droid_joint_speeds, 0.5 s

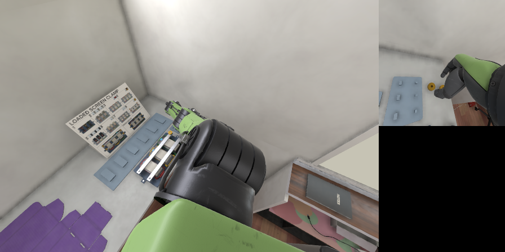R joints 26 40 23 -68 106, 322 -648 80, 0 1 -100, -65 -76 0, 24, tips 15 19 125, 15 74 125, 6 43 74, -10 40 66. Torso joints 906. Base. Head -68 53. Camera 77 -70 853, 23 -56 -79, -93 -37 0

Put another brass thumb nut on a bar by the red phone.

[0.00, 0.01, -0.04, 0.06, -0.02, 0.75, 0.000, 0.000, 0.000, 0.000, 0.000, 0.000, 0.000, 0.000, 0.000, 0.000, 0.000, 0.000, 0.000, 0.000, 0.000, 0.000, 0.00, 0.00]
